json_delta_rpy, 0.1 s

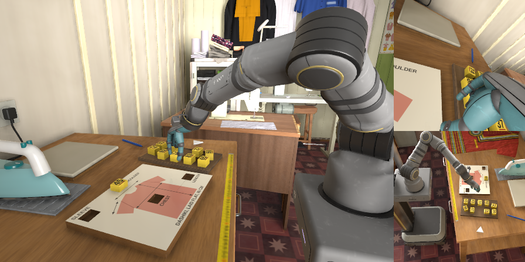R 523 -74 72, 9 11 -99, 76 -64 0, 27, tips 12 12 105, 12 67 106, 6 37 62. Base. Camera 277 535 347, 26 -92 -29, -96 -27 0

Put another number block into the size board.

{"arm": {"position": {"x": -9.7, "y": -13.3, "z": 0.1}, "rotation": {"roll": 1.5, "pitch": -1.8, "yaw": -3.4}, "grip": 0.34}}
